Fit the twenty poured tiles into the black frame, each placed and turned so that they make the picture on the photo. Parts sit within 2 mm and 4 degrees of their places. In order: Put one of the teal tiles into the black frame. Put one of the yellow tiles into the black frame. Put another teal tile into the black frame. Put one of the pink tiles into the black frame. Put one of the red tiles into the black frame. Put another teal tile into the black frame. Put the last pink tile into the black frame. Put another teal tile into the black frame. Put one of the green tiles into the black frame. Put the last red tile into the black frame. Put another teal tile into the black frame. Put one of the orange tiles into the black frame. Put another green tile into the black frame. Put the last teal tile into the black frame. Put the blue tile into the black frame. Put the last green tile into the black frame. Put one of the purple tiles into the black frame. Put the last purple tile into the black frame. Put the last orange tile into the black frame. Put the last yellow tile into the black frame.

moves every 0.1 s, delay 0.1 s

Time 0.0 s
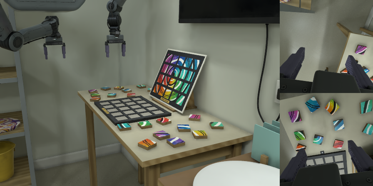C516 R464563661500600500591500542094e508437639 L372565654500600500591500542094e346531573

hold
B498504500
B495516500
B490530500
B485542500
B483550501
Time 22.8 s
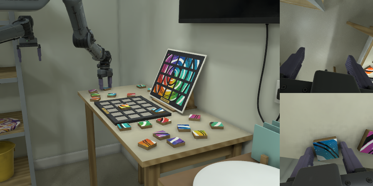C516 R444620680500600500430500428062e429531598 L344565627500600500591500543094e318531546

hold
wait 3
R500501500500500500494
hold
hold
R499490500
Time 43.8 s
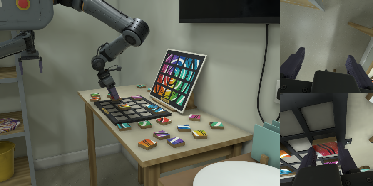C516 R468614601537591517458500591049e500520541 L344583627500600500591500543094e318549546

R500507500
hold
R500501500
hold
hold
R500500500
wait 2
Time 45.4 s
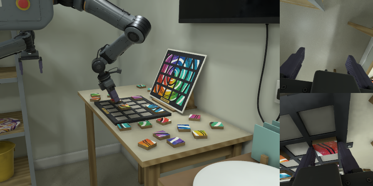C516 R468615601537591518458500591054e501519543 L344583627500600500591500543094e318549546

R506483508503502497500
R513487517506505494508
R521489529508507493500
R527490538509508494500
R533492545507510496500
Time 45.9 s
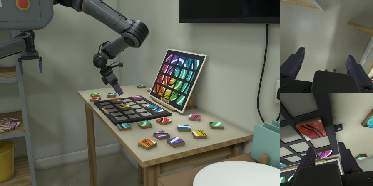C516 R477607613546585524466492594062e498523542 L344583627500600500591500543094e318549546

R536495549505511499500
R535498550503511501500
R537498551502511501500
R537499551502512501500
R537501551501512502500
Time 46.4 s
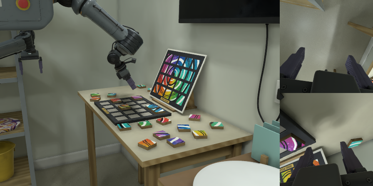C516 R495605638550584519485487598062e492533552 L344583627500600500591500543094e318549546

R536503551500511503500
R535504549498511504500
R532505544495510506500
R526506536493508507500e479491557
R517505524493505506500e481490544
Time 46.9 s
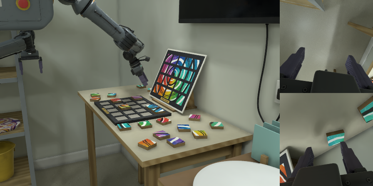C516 R515608667544590501509494599062e482531588 L344583627500600500591500543094e318549546

R509504513494502504500
R505502506497501502500
hold
hold
R500500500
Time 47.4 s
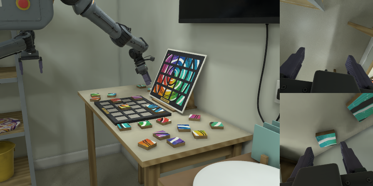C516 R517609670540591495512500599062e478528597 L344583627500600500591500542094e318549546

R501502501
R504512501500498500500
R506520500500497500500
R507520499
R507515499501499499482
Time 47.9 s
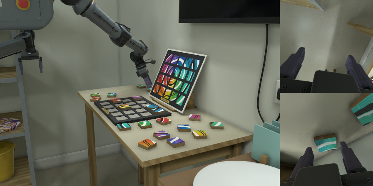C516 R519615670540591496509500600062e477528598 L344583627500600500591500543094e318549546

R504509500
R502504500500500500500
hold
hold
hold
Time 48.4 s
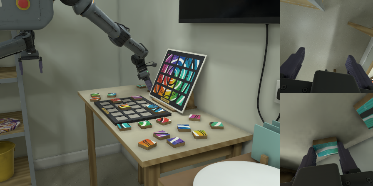C516 R521618670541591496509500600049e476528599 L344583627500600500591500543094e318549546

hold
R500500500500500500495
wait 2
R500490500
R500480499501501499500
R499476496504504497500
R496477490509509494500
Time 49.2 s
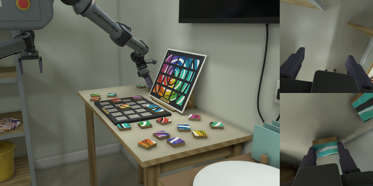C516 R521613670542591497510498599049e478527597 L344583627500600500591500543094e318549546

R494478483515515490500
R492478477520521488500e513518448
R490478470525527489500e507520443
R488478463528532491500
R487479458527536497500
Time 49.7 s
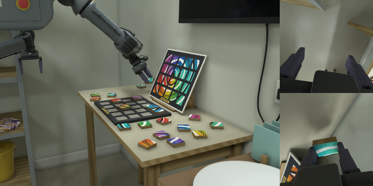C516 R516598655561579510546454576049e486537566 L344583627500600500591500543094e318549546

R486480456525537503500
R487483455523538508500
R488486454521538512500
R488489454520538514500
R489492454519538515500
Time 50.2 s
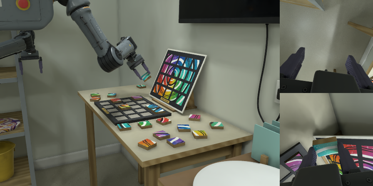C516 R510589633554584505584446510049e470552546 L344583627500600500591500543094e318549546

R490496456519538515500
R491498457519538515500
R492500459519537515500
R493503460520537515500
R494506461520537514500
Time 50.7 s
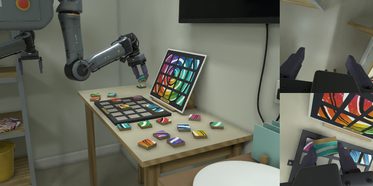C516 R506587606528595510570487430049e425563547 L344583627500600500591500543094e318549546

R495508463519537514500
R496510464518538514500
R496512465518538514500
R496514466517538515500
R496516468515538516500
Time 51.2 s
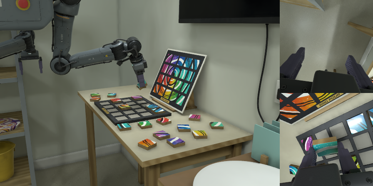C516 R504591587517595527512526404049e407559570 L344583627500600500591500543094e318549546

R497519469512538518500
R498521471510537521500
R498522474506537525500
R499522477503535528500
R499520479500530527500
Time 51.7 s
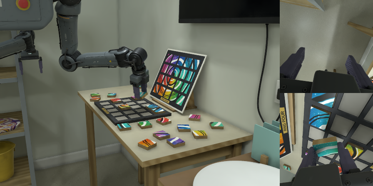C516 R503602571502593536435529430049e415557581 L344583627500600500591500543094e318549546

R500517484499524524500
R500512490499517517500
R500507494499511511500
R499504498499505506500
hold
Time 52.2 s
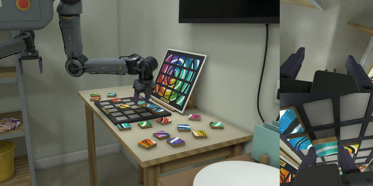C516 R503609564483591537409500458049e426561569 L344583627500600500591500543094e318549546

hold
R500506501
R499512501
R499513501
R500512500
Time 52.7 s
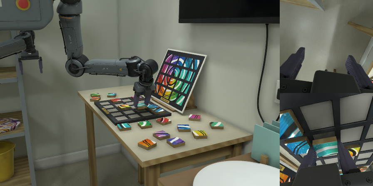C516 R503613565483591537409500458049e426561569 L344583627500600500591500543094e318549546

R501509499
R500506499
R500503500
hold
hold
R500500500
